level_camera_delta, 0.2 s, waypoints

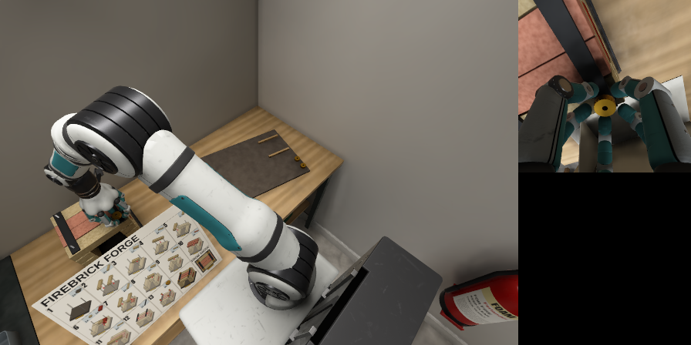R -485 718 368, 0 100 0, 82 0 -58, 36, tips 0 -26 147, 25 -8 147, 15 21 147, -15 21 146, -24 -8 146. Base. Camera 899, 0 79 61, 100 0 0

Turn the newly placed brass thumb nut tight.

R500500500500500500492t500505500i495501500m497495500r502496500l504501500 B500500500
